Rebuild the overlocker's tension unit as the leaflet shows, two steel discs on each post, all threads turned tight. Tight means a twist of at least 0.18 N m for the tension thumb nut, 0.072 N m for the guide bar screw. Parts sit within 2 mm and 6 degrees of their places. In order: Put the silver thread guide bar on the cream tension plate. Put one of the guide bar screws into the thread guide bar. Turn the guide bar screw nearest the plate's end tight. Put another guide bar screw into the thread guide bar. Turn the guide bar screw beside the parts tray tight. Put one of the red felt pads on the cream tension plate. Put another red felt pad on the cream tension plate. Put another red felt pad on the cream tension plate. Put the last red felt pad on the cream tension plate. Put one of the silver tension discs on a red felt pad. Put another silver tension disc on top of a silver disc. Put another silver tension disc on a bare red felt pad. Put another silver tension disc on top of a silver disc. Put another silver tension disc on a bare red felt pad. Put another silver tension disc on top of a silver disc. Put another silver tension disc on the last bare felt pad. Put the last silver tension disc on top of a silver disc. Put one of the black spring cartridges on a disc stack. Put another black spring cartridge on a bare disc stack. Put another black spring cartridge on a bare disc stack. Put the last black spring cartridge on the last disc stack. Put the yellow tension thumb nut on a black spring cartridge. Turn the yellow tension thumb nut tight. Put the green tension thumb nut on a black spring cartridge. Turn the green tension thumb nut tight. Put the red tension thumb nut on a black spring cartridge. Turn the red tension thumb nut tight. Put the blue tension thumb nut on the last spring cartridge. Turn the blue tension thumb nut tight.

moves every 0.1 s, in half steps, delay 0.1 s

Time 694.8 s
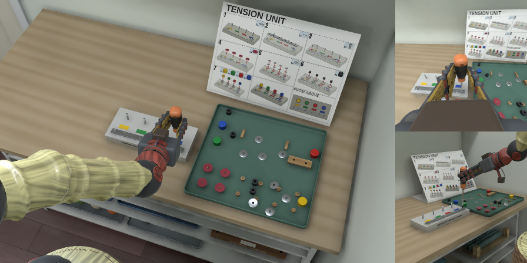C555 R482734424519547586598499479032e422624312

R500496498498488500500
R500492498500492500500
R502490500500484500500
R504490500500472500500
R506494502500464500500
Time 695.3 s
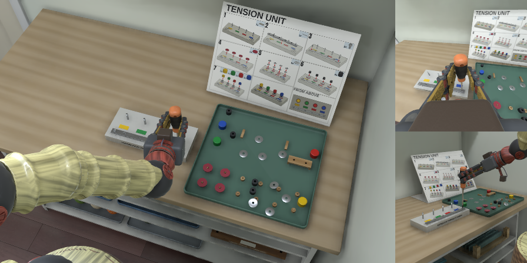C555 R482734424509548587600499491032e426622316

R506496500502462500500
R504494498502462500500
R504492500500462500500
R504494502500464500500
R504494500502464500500
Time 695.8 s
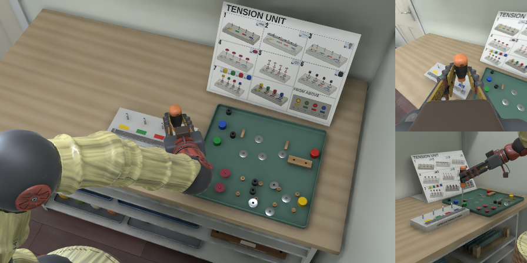C555 R483733424479548585597499525032e440622325

R502494500502464500500
R504494502500462500500
R504494504500462500500
R502496504500464500500
R502496502502464500500
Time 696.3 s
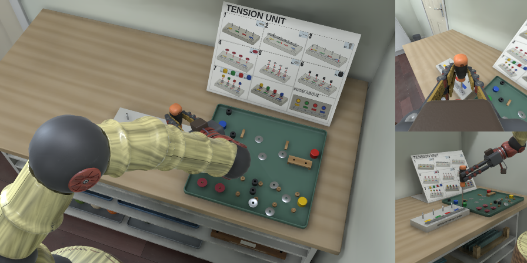C555 R485733425451548572582499557032e455626333

R502496500502464500500
R500494500502464500500
R500494504500464500500
R500496504500464500500
R502496504500464500500
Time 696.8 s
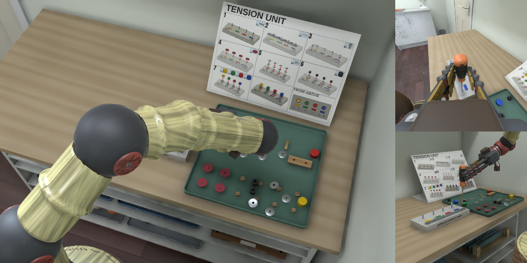C555 R486732426429549552558499581032e467632343

R500496502500464500500
R498496500502464500500
R500496502502464502500
R500496504500468502500
R498496504500480500500
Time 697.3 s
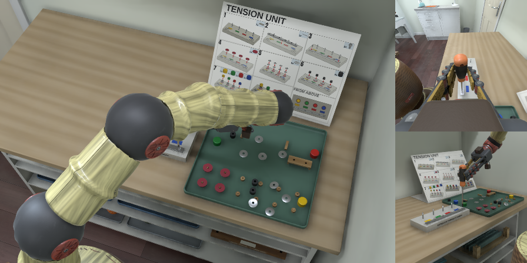C555 R486732426417549527531499595032e475640354

hold
hold
hold
hold
R502502498
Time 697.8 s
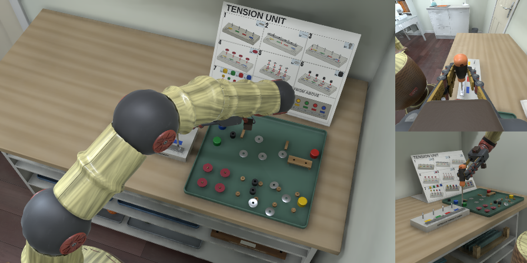C555 R486732427414548517519499598032e476642358

R504506498
R504506498
R500504498
R498502498
R498500498
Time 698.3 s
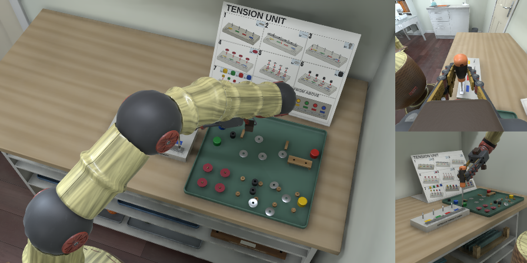C555 R487734427414548517519499598032e477644358

R500502498
R500502498
hold
R498496498
hold
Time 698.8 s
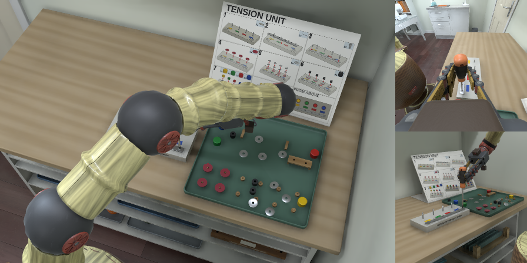C555 R487735427414548517519499598032e478644358

hold
hold
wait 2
R498500496500514500500
R498502494500530500500
R497502488502536500500
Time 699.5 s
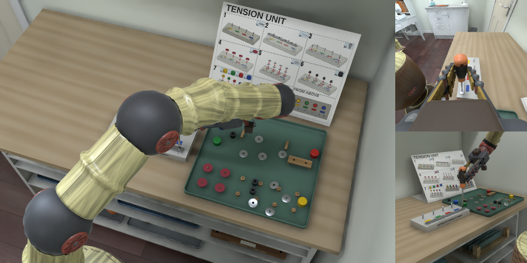C555 R487735427415548520523499597032e477643357

R499502490500534500500
R500502496496534500500
R498502496496532500500
R496502494498520498500
hold
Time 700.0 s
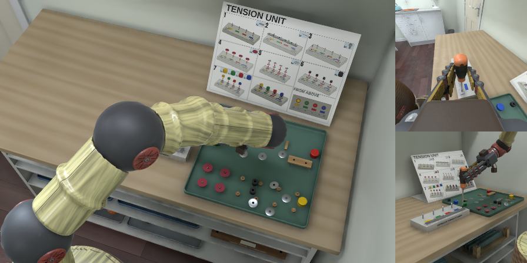C555 R487735425426547548553499585032e471636346

hold
hold
R496502496498514498500
R494502494498528498500
R493502492498534498500
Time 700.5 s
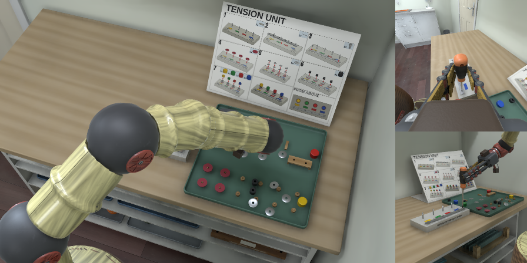C555 R486735425429547552559499581032e469634344

R493502492498532498500
R498502496496520500500
hold
hold
hold
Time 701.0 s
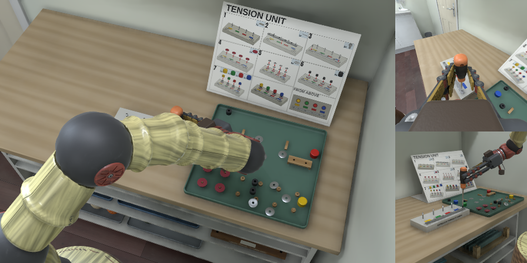C555 R486735425443547567575498566032e461630337

R494502494498514498500
R491502493498528498500
R491502493498534498500
R494502494496532500500
R494502494496520500500
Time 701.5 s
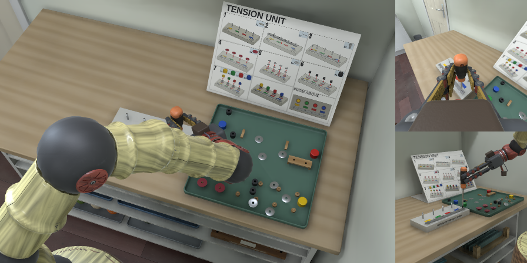C555 R485735424455547576585498552032e454627332

R496502496
hold
R500502498496500502500
hold
hold
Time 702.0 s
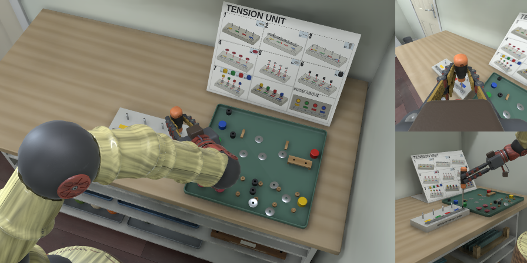C555 R485735424461547579589498545032e451625330

R498500500496494500500
R500498500496486500500
R498496498498488500500
R498490496
R498470496
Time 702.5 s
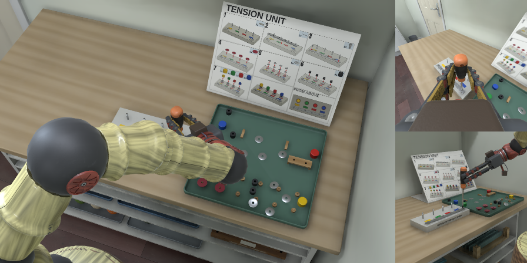C555 R485735424456548576586499550032e453626332

R504452500498500500500
R527456510494496498500
R545470519492494495500
R550484530485490489500
R543492541477488484500
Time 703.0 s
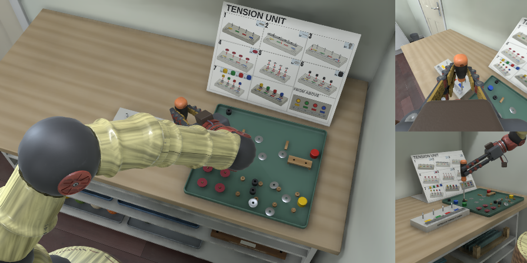C555 R488727425456551574586499552032e452624331

R533496542474486480500
R531498542474486480500
R531502540474486480500
R531506538476486478500
R531510534478486478500
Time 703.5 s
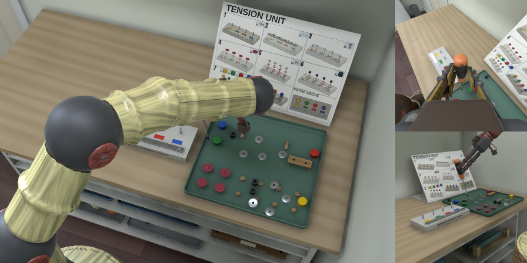C555 R501727437458575551577499564032e458626342

R528512532478486478500
R528514528478486478500
R526516528478486476500
R526520524478486476500
R526524520480486473500
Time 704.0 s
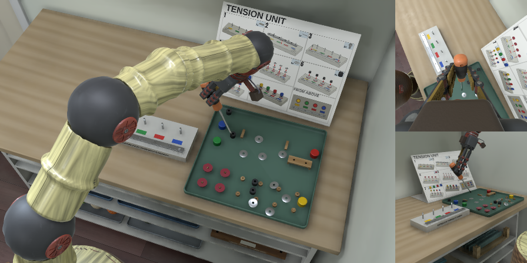C555 R509731447470591528567499574032e462630355

R525526516482486473500
R527526514482486473500
R529530512480486473500
R531532510482486473500
R530534506484486471500
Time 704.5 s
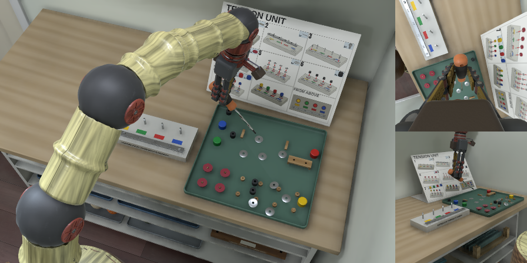C555 R517739452492599507556499583032e463637367

R534534502484486471500
R534536498484484471500
R536538495484484471500
R538542493486484469500
R542544493486486469500
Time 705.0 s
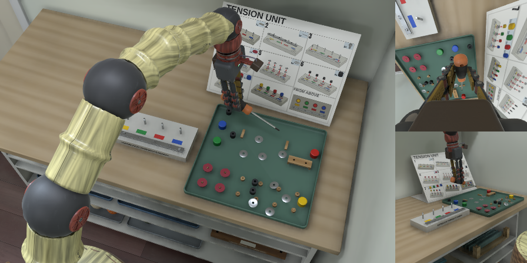C555 R527749454518598492544499590032e462643376

R541544489488486471500
R543544487490486473500
R537542491493492480500
R530534494497496490500
R520526493
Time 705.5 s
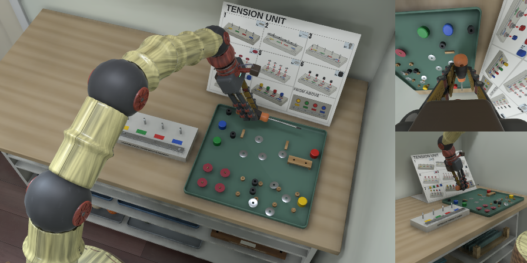C555 R537760453542590486533500594032e462650382

R508518493500500500500
R502506496
hold
hold
hold
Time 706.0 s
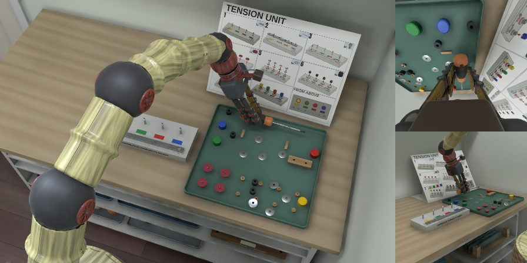C555 R541766453544589485532500595032e463653383

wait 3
R502496496
hold
hold
R500496496
hold
R500504498
R500516496500498502500
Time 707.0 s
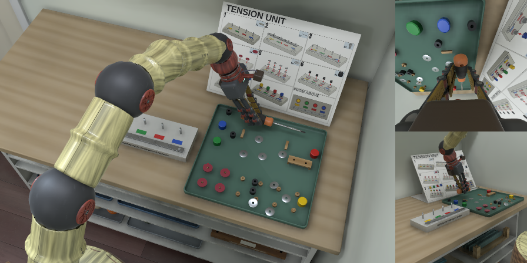C555 R541766453544589485532500595032e463653383

R500526496
R500528498
R500522498
R500514498
R500508498
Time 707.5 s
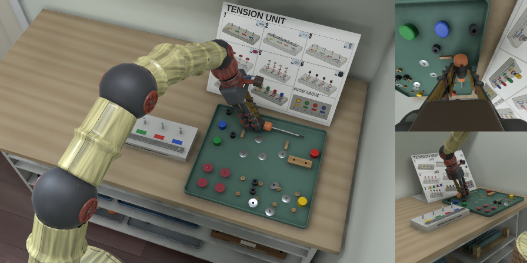C555 R541773453543589485531500595032e465656385

R500504496
R500502496
R500502498
hold
R500500498
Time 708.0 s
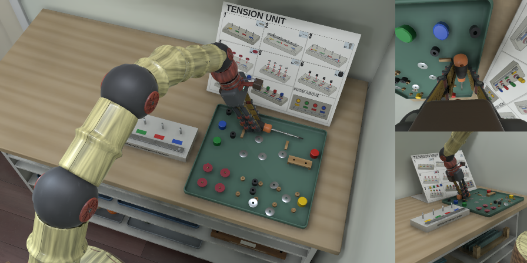C555 R541775453543589486531500595032e465657385

hold
hold
R500496498500500500500
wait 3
R500498496500500500510
R500498496500500500508
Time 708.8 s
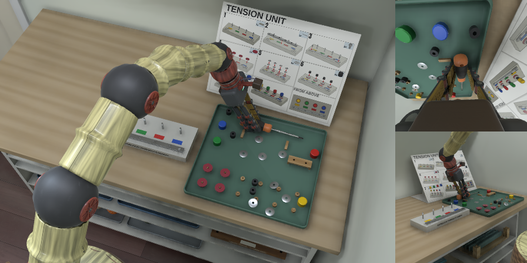C555 R541775453543589485532500595032e465657386

hold
hold
hold
hold
hold
R494484498502500502500
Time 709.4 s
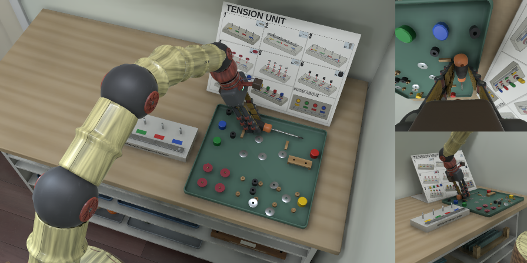C555 R541775453543589485532501595040e465657386

R484464501
R470446496502498504500
R455442483503498510500
R445456458505500516500
R439480430508500522500
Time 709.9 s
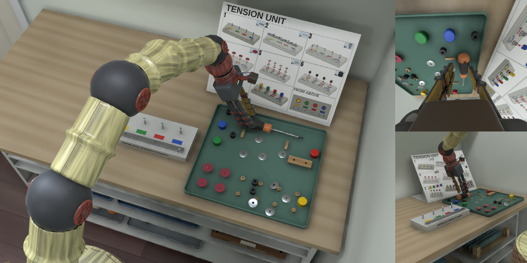C555 R534766452540591487531500595040e461649381

R436496412508498525500
R435498410508498527500
R436498412506500528500
R438498414506500528500
R442502422506500526500
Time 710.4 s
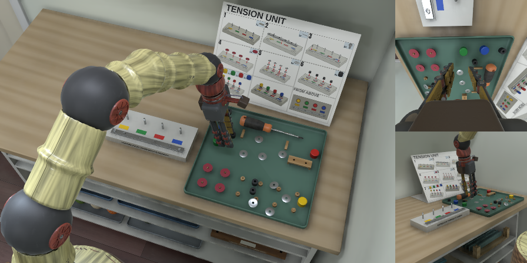C555 R517764431520598494530500595040e456635363

R449506430506500522500
R460514445505500518500
R473522460503500516500
R484524475
R493520488500498504500
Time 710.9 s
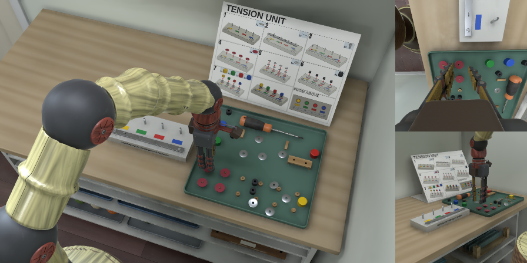C555 R505767414502600500529499596040e454629352

R496510496
R498502496
hold
hold
R500510502
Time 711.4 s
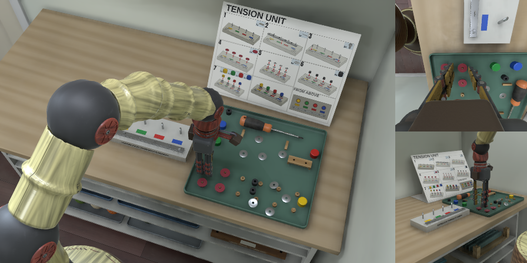C555 R504771413500600500528500596040e454630352

R500520506
R500522504
R502514500
R500506496
hold
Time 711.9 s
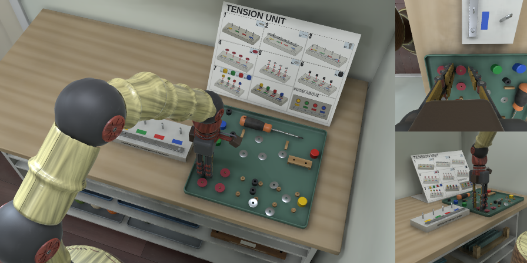C555 R504775414500600500528500596040e456632355

hold
R500496498500500500481
hold
hold
hold
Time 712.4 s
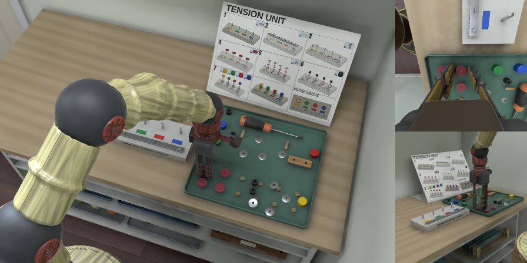C555 R504776414500600500529500596040e456632355

hold
hold
hold
hold
hold
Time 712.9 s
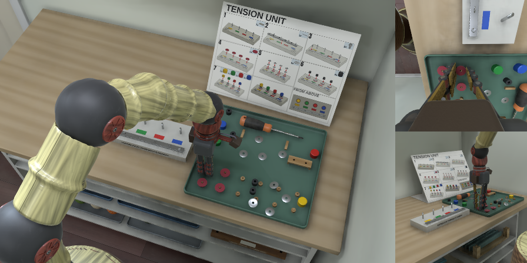C555 R504776414500600500528500596027e456632355

hold
R500476498
R498454498
R492432503500508500500
R481430509500518502500
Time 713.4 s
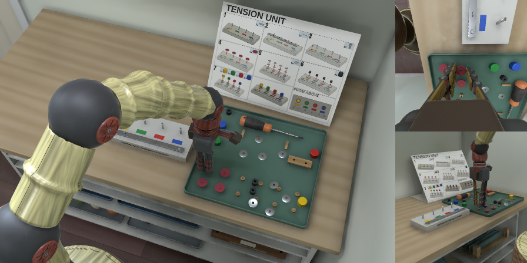C555 R503769414501600500529500596026e454630353

R454452531500524502500
R426482552500526502500
R412496563500528500500
R410498561500528500500
R410498559500528502500
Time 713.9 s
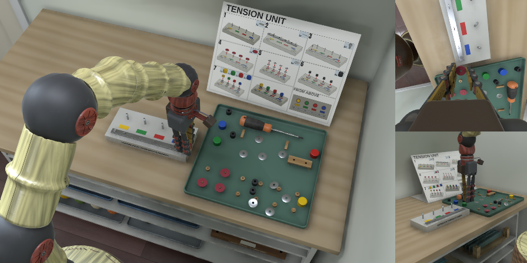C555 R486761426501600499551500586026e446627353

R412496559502528504500
R412498559502528502500
R412498559502528502500
R412498557500526502500
R416498554500526502500
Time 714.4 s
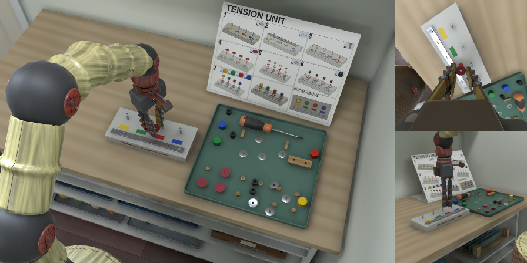C555 R462762443501600499572500570026e438629361

R425496550502524502500
R435498543502520502500
R448498534502516502500
R460502525502514502500
R473504516
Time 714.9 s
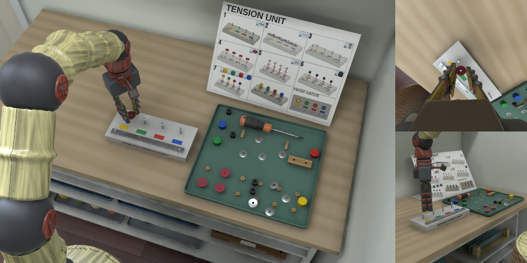C555 R444762455501600500584500555026e431632369

R483506509
hold
hold
hold
hold
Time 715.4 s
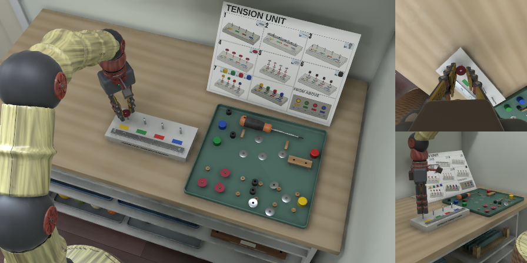C555 R441763458500600500585500553026e429633371

R500498498
hold
hold
R500496498
R500496498500502500500
hold
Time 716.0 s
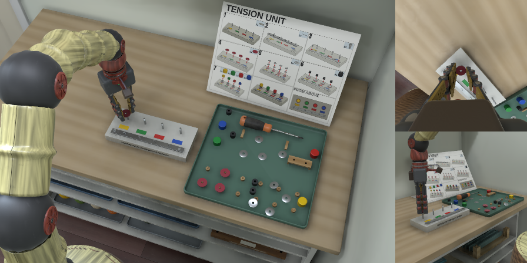C555 R441763458500600500585500553026e429633371

hold
R502498498
R502498502
R502500502
R502504500
R500508498
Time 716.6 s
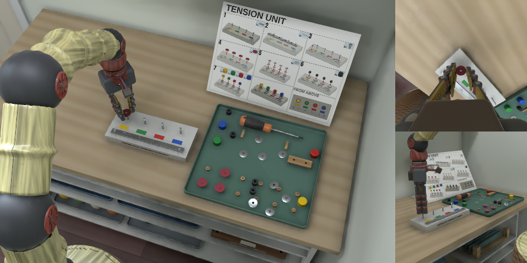C555 R441764458500600500585500552026e429634372

R498508496
R498506496
R502502498
R504500500
R502498500
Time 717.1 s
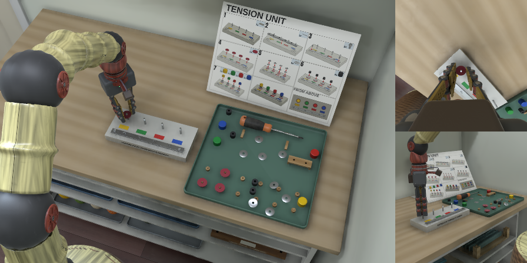C555 R441766459500600500585500552026e430635373

R498496498
R500496494
hold
R502498496
R500500498
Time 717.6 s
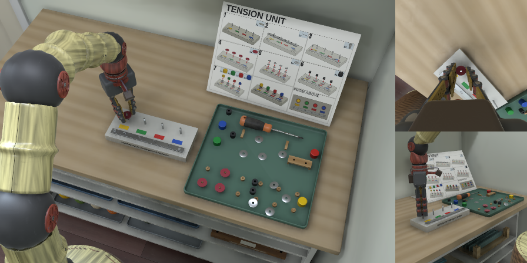C555 R441767458500600500585500552026e430635373

R500504498
R500510498
R500514498
R500496498
hold
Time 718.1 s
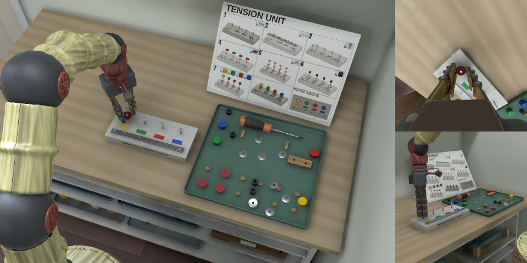C555 R441768459500600500585500552026e430636375

hold
hold
hold
hold
R502498496
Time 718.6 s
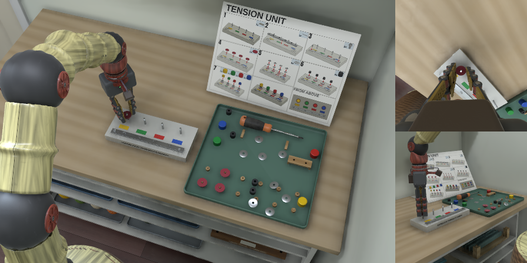C555 R441767459500600500585500552026e430635374

R502496494
hold
R502498498
hold
R500498498
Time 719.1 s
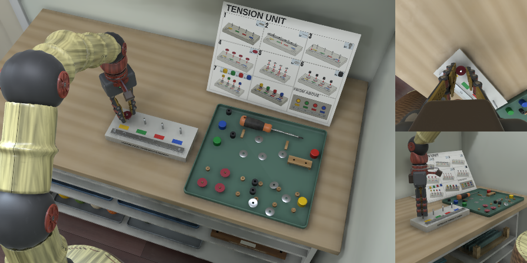C555 R441767459500600500585500552026e430635373

hold
R502500496
R504500496
R502500496
R502504498
R500508498
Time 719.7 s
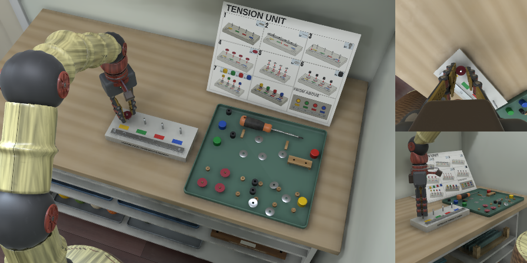C555 R441767459500600500585500552026e430635374

R500496498
hold
hold
R502496496
hold
